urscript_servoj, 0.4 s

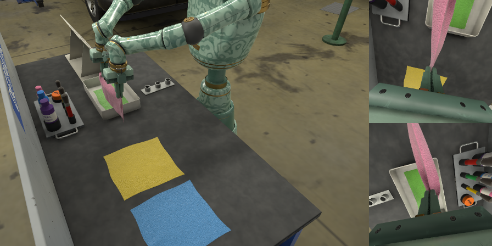R joints 80 10 -95 52 103 -85 -20, 592 -96 201, 14 0 -99, 99 0 14, 2. L joints 81 8 -98 49 107 -83 -23, 594 95 199, 12 1 -99, -99 1 -12, 3. Torso joints 482. Base. Camera 875 1081 885, -40 -65 -65, -85 52 0
servoj([1.3896, 0.1710, -1.6494, 0.9104, 1.7922, -1.4784, -0.3508]) # right
rq_move(250) # right
servoj([1.4144, 0.1431, -1.7168, 0.8489, 1.8669, -1.4545, -0.4081]) # left
rq_move(248) # left
set_torso([0.482])
set_base([0.000, 0.000, 0.0000])

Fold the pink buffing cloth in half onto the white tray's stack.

servoj([1.3896, 0.1658, -1.6500, 0.9048, 1.7917, -1.4793, -0.3509]) # right
rq_move(255) # right
servoj([1.4137, 0.1458, -1.7159, 0.8487, 1.8670, -1.4530, -0.4115]) # left
rq_move(242) # left
set_base([0.014, -0.084, 0.0062])
